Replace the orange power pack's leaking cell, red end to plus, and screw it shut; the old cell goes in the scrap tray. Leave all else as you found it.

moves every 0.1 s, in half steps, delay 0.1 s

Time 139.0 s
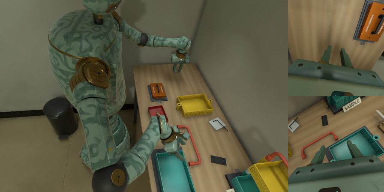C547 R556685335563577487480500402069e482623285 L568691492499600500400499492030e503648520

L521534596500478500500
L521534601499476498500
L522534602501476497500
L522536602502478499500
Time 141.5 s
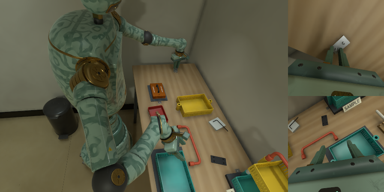C547 R556685335563577487480500402069e482623285 L578714535500600500409500458017e510643517

hold
hold
hold
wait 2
L498478501500506500500
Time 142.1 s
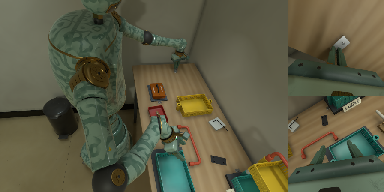C547 R556685335563577487480500402069e482623285 L578715535500600500409500458008e510643517

L497454499500512500500
L489442485500520500500
L477446471500524500500
L458466449500524500500
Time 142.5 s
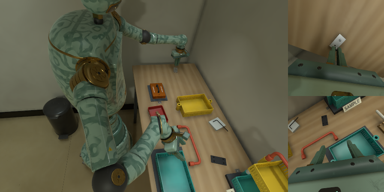C547 R556685335563577487480500402069e482623285 L576705533500600500405500469008e506644521

L445486431498526501500
L439498423498526501500
L438500421498526501500
L437500419499524503500
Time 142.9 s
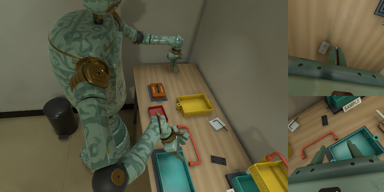C547 R556685335563577487480500402069e482623285 L565702518501600501401501487008e495649527

L437500419499526503500
L438500421498526501500
L435500420498526501500
L436502422499524503500e480516496
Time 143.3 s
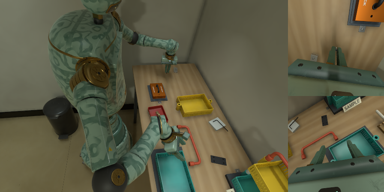C547 R556685335563577487480500402069e482623285 L552702501501600500400501507008e487651530

L438502421501524502500
L440500420500526500500
L442500424498526501500
L449500435498522501500
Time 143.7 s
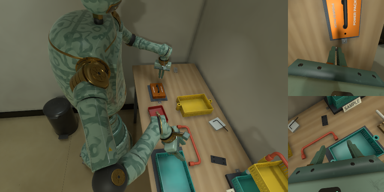C547 R556685335563577487480500402069e482623285 L539702484501600500403501525008e483654529

L464500453501516502500
L482500475501510502500
hold
hold
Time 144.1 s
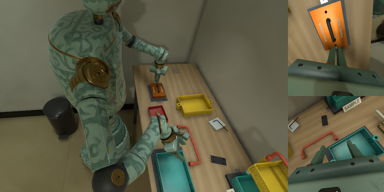C547 R556685335563577487480500402069e482623285 L532702476500600501406500535008e483656527

L500498500
hold
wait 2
L500512500e489510492
L500522500e486516489
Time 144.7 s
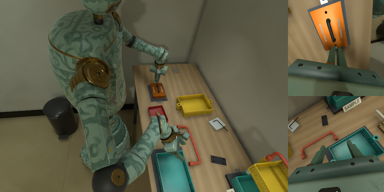C547 R556685335563577487480500402069e482623285 L532702476500600500406500535008e483656527

L500524500
L500516500
L499508498
L499504498
